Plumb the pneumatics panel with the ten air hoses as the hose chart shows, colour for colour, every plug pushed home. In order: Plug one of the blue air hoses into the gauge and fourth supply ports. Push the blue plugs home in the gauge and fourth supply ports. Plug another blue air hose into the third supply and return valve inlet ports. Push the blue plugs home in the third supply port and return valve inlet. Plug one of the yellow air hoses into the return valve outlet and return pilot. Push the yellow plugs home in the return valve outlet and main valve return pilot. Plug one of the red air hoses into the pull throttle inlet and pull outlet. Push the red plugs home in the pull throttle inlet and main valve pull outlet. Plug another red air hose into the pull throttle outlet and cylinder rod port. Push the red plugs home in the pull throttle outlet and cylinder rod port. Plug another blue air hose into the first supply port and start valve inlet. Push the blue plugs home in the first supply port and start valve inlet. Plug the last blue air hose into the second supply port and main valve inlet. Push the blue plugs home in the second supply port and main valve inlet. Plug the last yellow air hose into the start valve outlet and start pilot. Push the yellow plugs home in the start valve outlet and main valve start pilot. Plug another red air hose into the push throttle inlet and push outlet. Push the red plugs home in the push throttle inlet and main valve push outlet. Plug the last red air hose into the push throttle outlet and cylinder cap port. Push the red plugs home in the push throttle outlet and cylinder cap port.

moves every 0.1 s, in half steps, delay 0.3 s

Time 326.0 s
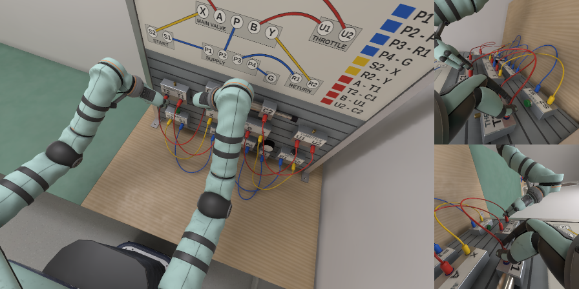C560 R507625360521583552405505530001t513530604i513549605m505537562e515638284 L468642374514584553406495532000t513469605i514453606m505464562e401649322

Rt500504500i501495500 Lt500494500i501507498
Rt500504500i501494499 Lt500493499
Rt500505500i501493498 Lt501490496i502511496
Rt500507500i501493498 Lt502480491i504521491m500500498
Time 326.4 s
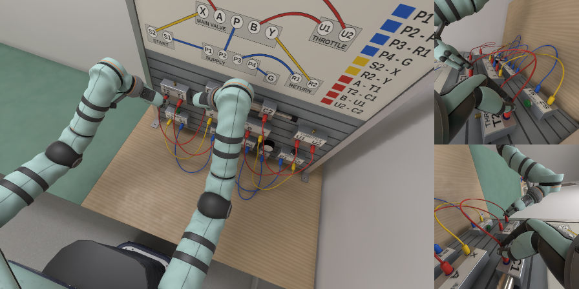C560 R507625360521583552405505530000t513532605i514546606m505537562e515638284 L468642374514584553406495532000t513467606i514455606m505464562e401649322

Rt500506498 Lt503471485i506529484m501500497
Rt501516494i503481493m500500498 Li506529484
Rt502527488i505470485m500500497 Lm500500497
Rt503531485i506469482 Lt503476489i504522489m500500497
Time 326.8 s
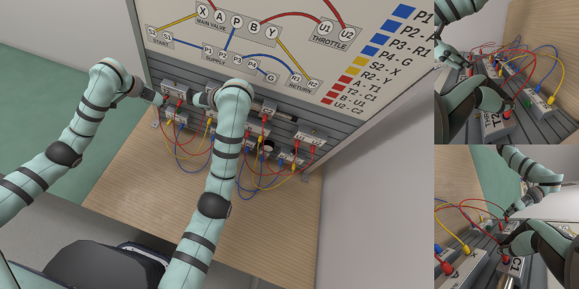C560 R507625360521583552405505530000t513534606i514546606m505537562e515638284 L468642374514584553406495532000t512466605i514458605m505464560e401649322

R498498499i506471483m500500497 Lt502483494i502514494
Lt502484494i502513494m500500497
Rm500500497
Lt501481493i500516493m500500498
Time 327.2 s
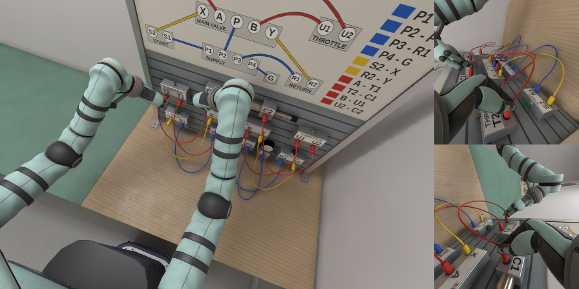C560 R507625360521583552405505530000t514534606i515540605m505537559e515638284 L468642374514584553406495532000t512467605i515458605m505463557e401649322

Rm500500497 Lt501478491i500519491m500500498
R500498500 L500496500
R502498505m500500498 L500498504t502483494i501514494m500499498
R504500511m500500498 L502498510t502482494i502515494
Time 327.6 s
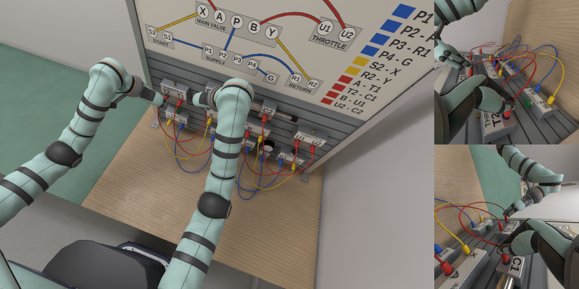C560 R507625360521583552405505530000t513534606i515540605m505537556e515638284 L468642374514584553406495532000t512467605i515458605m505463555e401649322

R506502516m500501498 L504500515t503479492i503518492
R507502518 L505502519t503476490i503520490
R509504519 L503504523t503473488i504523488
R510506522 L505506524t504471486i505525486
